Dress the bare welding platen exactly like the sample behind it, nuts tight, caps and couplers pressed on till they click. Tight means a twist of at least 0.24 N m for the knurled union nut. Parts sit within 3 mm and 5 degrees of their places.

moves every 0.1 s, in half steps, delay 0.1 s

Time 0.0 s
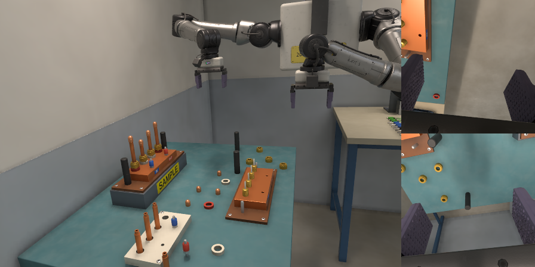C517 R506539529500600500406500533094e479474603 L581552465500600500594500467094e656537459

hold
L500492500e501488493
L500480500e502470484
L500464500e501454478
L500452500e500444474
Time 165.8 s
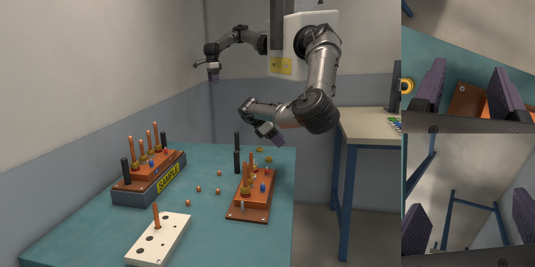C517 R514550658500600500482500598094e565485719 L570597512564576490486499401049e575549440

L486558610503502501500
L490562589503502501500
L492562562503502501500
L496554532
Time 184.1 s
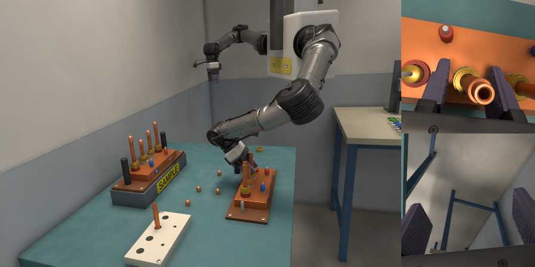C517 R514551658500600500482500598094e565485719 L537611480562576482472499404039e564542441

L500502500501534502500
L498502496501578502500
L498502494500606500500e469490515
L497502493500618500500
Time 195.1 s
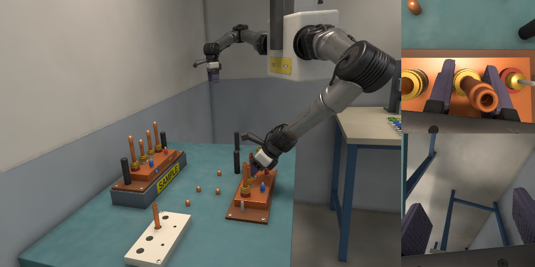C517 R514550658500600500482500598094e565485719 L534612482443576531548499588031e597519423

hold
hold
hold
hold
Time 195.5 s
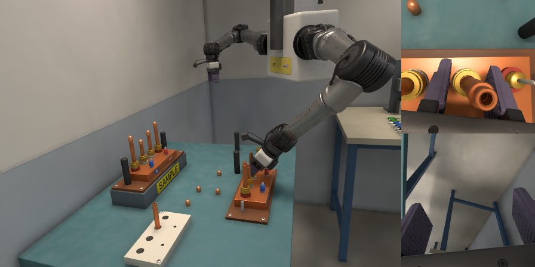C517 R514550658500600500482500598094e565485719 L534612482443576531549500587038e597518423

L501498502
L513488495e524494496
L526474485e551484492
L530448479500492500500e574474490
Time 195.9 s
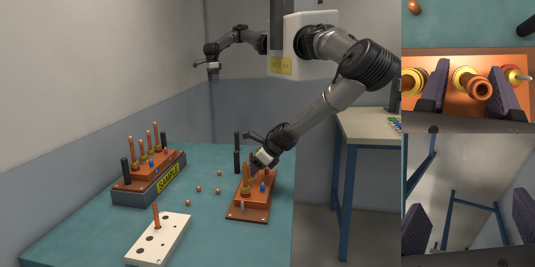C517 R514550658500600500482500598094e565485719 L536610481444576532549500587042e598518423

L521418478500482500490e588466493
L497396477500462500500
L473386472500444500500
L447390462500438500500
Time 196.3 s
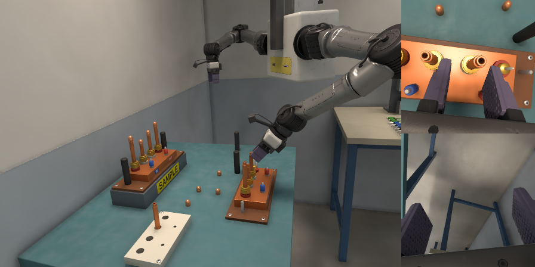C517 R514551658500600500482500598094e565485719 L538592476439576520531500595034e615511421

L427400451500440500500
L408420441500446500500
L396442433500452500500
L388464430501460502500
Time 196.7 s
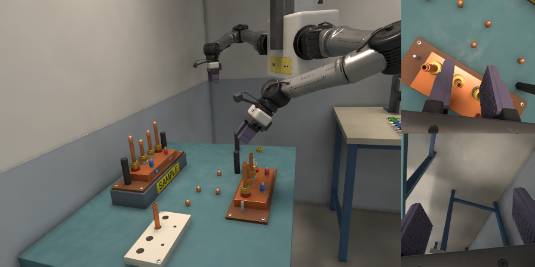C517 R514551658500600500482500598094e565485719 L522573465436577494490500600032e614509421

L385480429501466502500
L384494427498470501500e411498510
L383502428498474501500e408494513
L383508428498480501500e408498519
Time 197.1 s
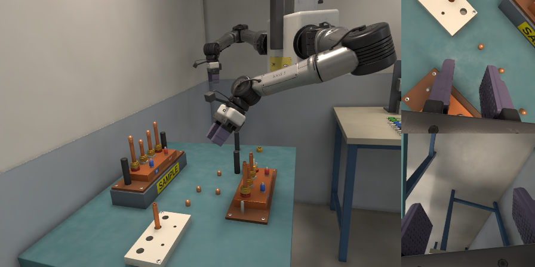C517 R514550658500600500482500598094e565485719 L499570449439577478466500594032e597508422

L384512427498482501500
L385520429500484500500
L387532433500488500500
L395550436498490501500
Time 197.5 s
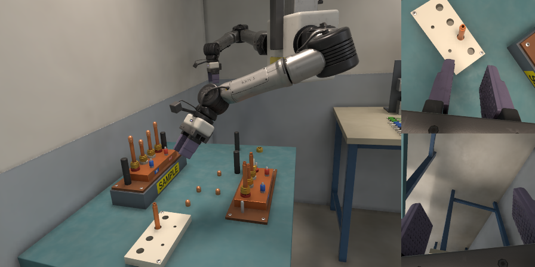C517 R514551658500600500482500598094e565485719 L474573434443577471455499589032e578509426

L406568442498492501500
L429580456498494501500
L453582472498496501500
L479570485
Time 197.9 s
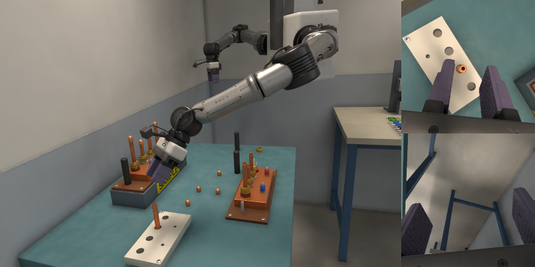C517 R514550658500600500482500598094e565485719 L458584423445577468450499587032e559516436

L493550494
L498528496498500501500
hold
hold
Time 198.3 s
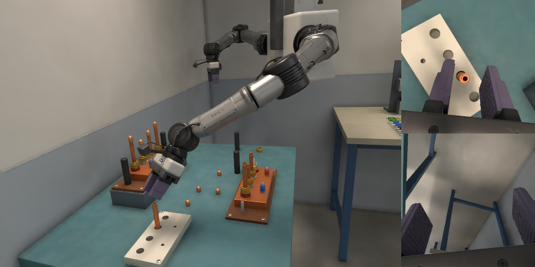C517 R514551658500600500482500598094e565485719 L455595421445577467449500586032e554523441

hold
L502522499
L502544499
L501560502
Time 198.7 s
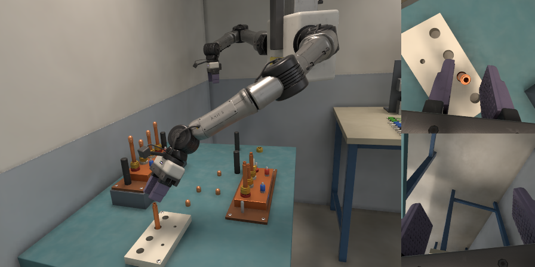C517 R514551658500600500482500598094e565485719 L455598421445577467449500586032e553524442

L499564503
L500556500e483530527
L500542500500500500468
L500522500
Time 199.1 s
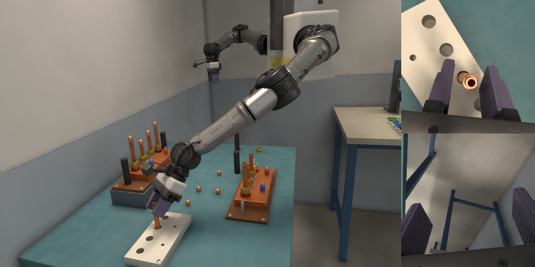C517 R514551658500600500482500598094e565485719 L455611421445577467449500586032e550532447

hold
L500500500
hold
L500500500
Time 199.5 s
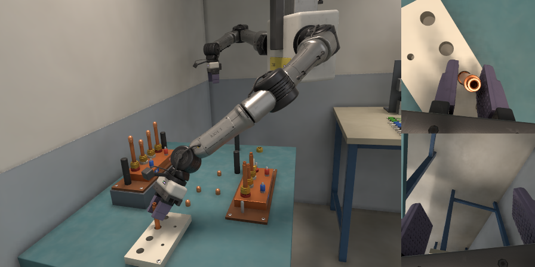C517 R514551658500600500482500598094e565485719 L455612421445577467449500586024e549533449

hold
hold
L500496500
L500480500
L503460503500498500500
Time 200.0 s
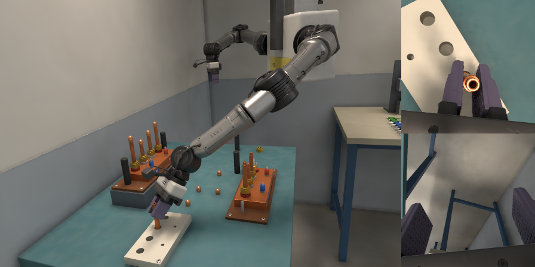C517 R514551658500600500482500598094e565485719 L455612421445577467449500586014e549533448

L524442520500488500500
L549438544500476500500
L570448568500456500500
L581464583500442500500
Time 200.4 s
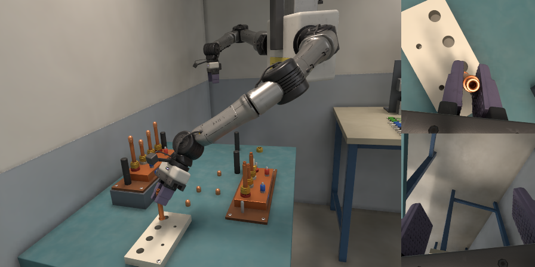C517 R514551658500600500482500598094e565485719 L460602426448576462442500581014e555526441

L582474596500434500500
L582478600500432500500e485498511
L582478602500432500500
L582476602501432497500
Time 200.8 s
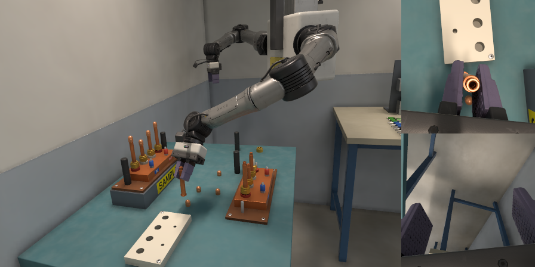C517 R514551658500600500482500598094e565485719 L477595445468576444412499548014e557524439

L585478603501432497500
L587478602499432498500
L593476597499432498500e468510531
L600476592501430497500e464486528
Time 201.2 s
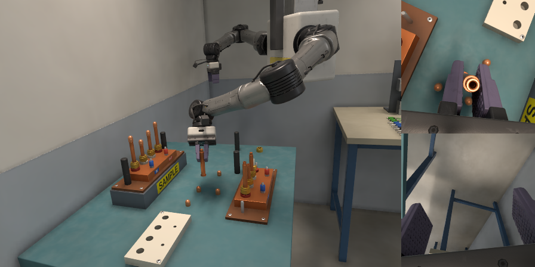C517 R514551658500600500482500598094e565485719 L494590467498577436400499502014e551527444

L605476584501432497500e467466520
L613476576501432497500e473456514
L621478564501432497500e487448499
L621480551501434497500e495446493
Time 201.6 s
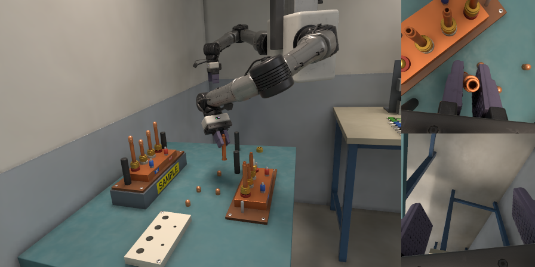C517 R514550658500600500482500598094e565485719 L512585483525577441408499461014e545522448

L610490534501448497500e502454490
L590502523501464497500e510476487
L559514512501478497500e509498492
L533520506e506512498
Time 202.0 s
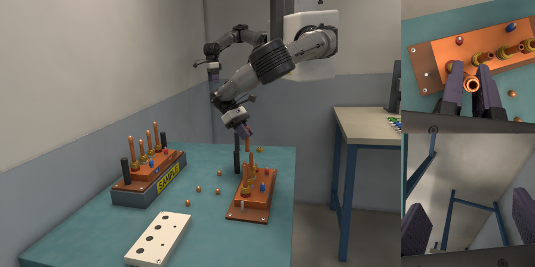C517 R514551658500600500482500598094e565485719 L538583494547577457433499426014e546513446

L512516502499496498500
hold
hold
hold
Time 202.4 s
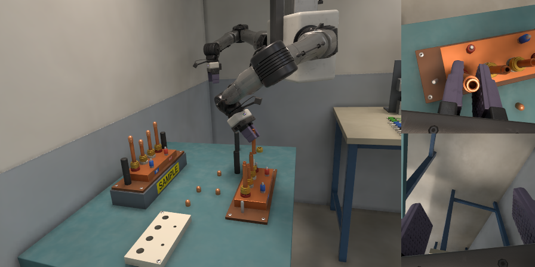C517 R514551658500600500482500598094e565485719 L542586494550576459436500423014e547515445

L500514500
L500528500
L500530500
L498526501
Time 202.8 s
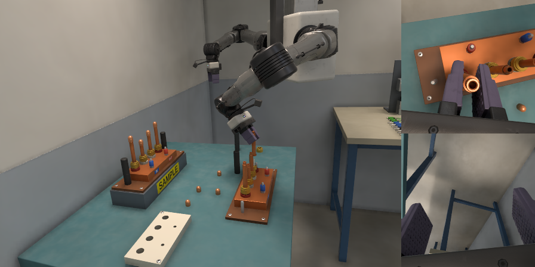C517 R514551658500600500482500598094e565485719 L542588494550576459436500423014e546516446

L498530501501500502500
L500534500
L502532499
L500526500
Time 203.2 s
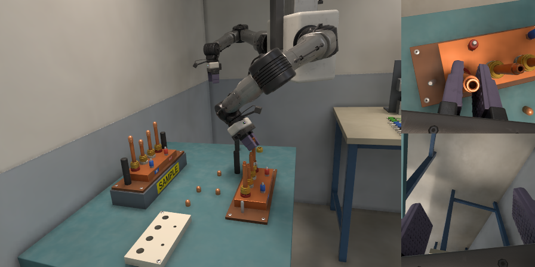C517 R514551658500600500482500598094e565485719 L542594494550577459437500423014e546520447

L500516500
hold
hold
L500504500500500500514
L500504500500500500510
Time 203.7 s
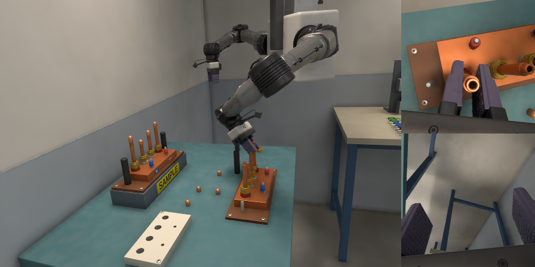C517 R514551658500600500482500598094e565485719 L542598494550577459436500423014e546522448

hold
hold
hold
hold
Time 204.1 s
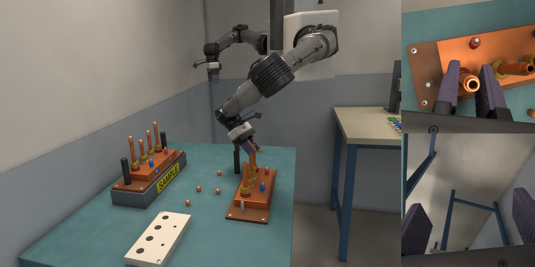C517 R514551658500600500482500598094e565485719 L542599494550576459437500423024e546522448

L500488500
L500466500
L497444503501498502500
L493430509503496503500
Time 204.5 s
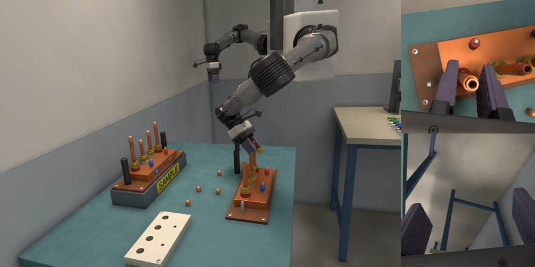C517 R514550658500600500482500598094e565485719 L542596494550577459436500423024e546521447

L479444528509486511500e499464494
L462482553517470525500
L450516567525458537500
L448532568525452544500
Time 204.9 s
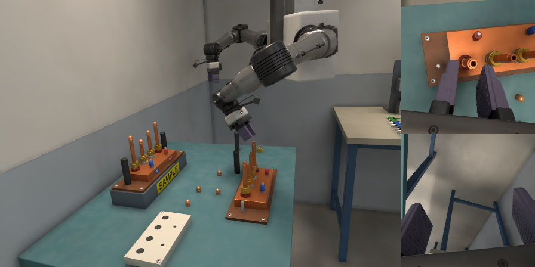C517 R514551658500600500482500598094e565485719 L537586500546584470445499416024e546515445

L455540558521454543500
L466546543515462539500
L480546524511472530500
L489540511506480519500
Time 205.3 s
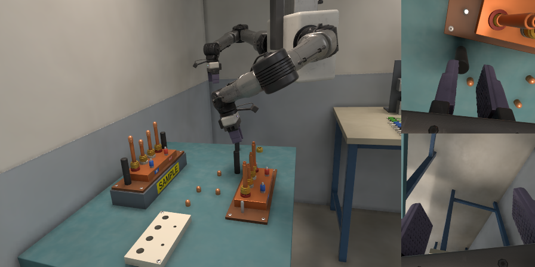C517 R514550658500600500482500598094e565485719 L528593512524597493474499403024e548520445

L495528504502490510500
L498512501502496504500
L500504500
hold
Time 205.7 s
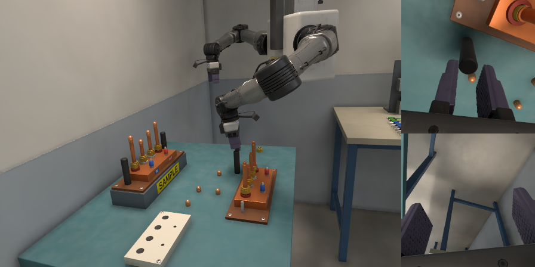C517 R514550658500600500482500598094e565485719 L526599514515599497484500401024e550524445

hold
L501516502500500500517
L500534500
L502550499e496520510
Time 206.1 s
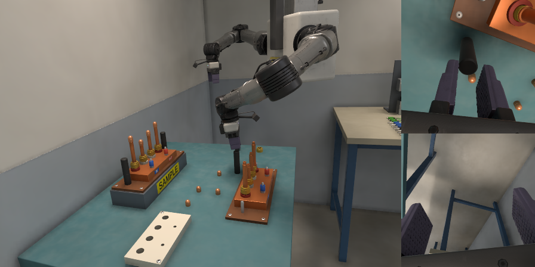C517 R514551658500600500482500598094e565485719 L526600514515599498484500401024e550525445

L502556499
L502554499
L501538502501500502467
L500518500
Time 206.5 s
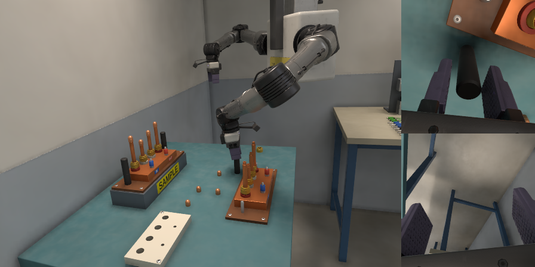C517 R514551658500600500482500598094e565485719 L527611514515599498484500401041e549530447

hold
hold
L500500500
hold
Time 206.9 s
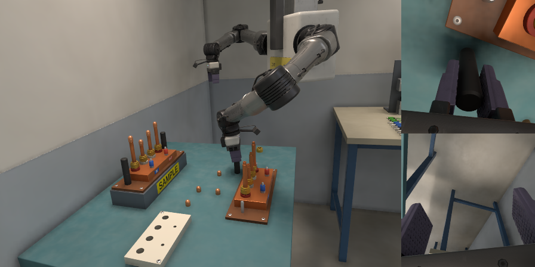C517 R514551658500600500482500598094e565485719 L527614514514599498484500401023e549532447

L499496498
L499480492
L496462480500496500500
L485454445500486500500
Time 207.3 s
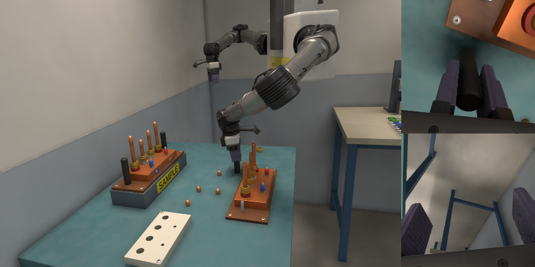C517 R514551658500600500482500598094e565485719 L526612513514599498484500401023e550531447

L472456410500476500500
L459462387499470498500e554458449
L450468382499468498500e549460457
L445472380500466500500e546468465
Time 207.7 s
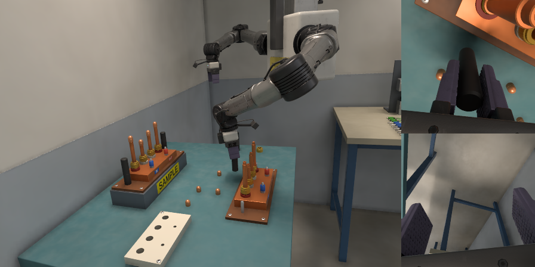C517 R514551658500600500482500598094e565485719 L522603496515599500499500400023e559523437

L448472378498466501500e542476471
L459472374498466501500e543478473
L474472372500466500500e546478474
L498472373500466500500
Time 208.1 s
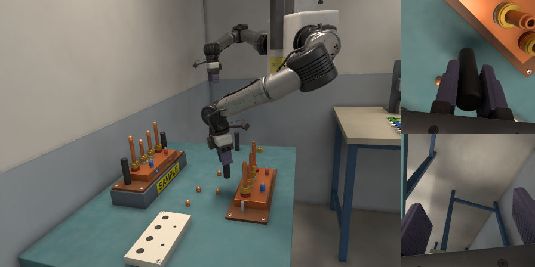C517 R514551658500600500482500598094e565485719 L512597470515599504524500403023e569517431

L522476378498468501500
L541488396498472501500
L545502418500478500500
L535514450500488500500
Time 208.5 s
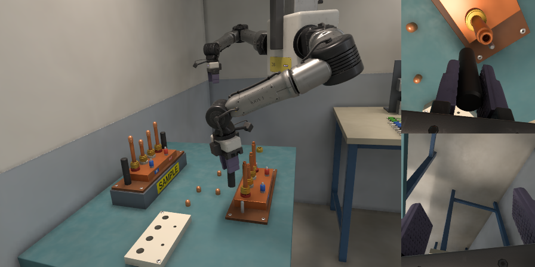C517 R514551658500600500482500598094e565485719 L516592445513599507546500411023e582513425

L520520474500494500500
L507514491
L501506497
hold
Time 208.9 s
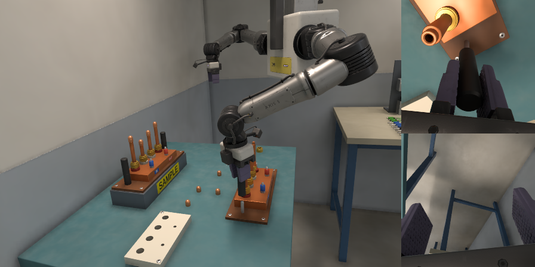C517 R514551658500600500482500598094e565485719 L521595438513599508551500414023e588514424

hold
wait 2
L501516502
L501532502
L501534502
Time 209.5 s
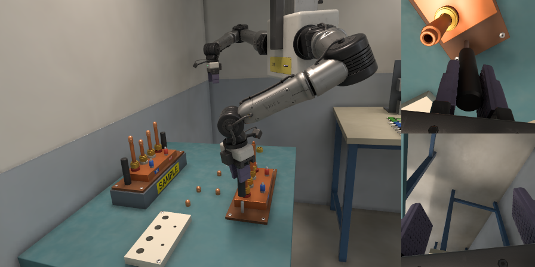C517 R514551658500600500482500598094e565485719 L521597438513599508551500414023e587514424

L502528499
L501536497e489508505
L500546500e483514507
L501546502e482514508
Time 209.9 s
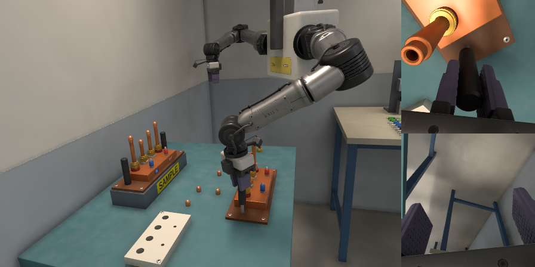C517 R514551658500600500482500598094e565485719 L521604438513599508551500414023e585517425

L500534500
L500518500
L500506500500500500500
hold
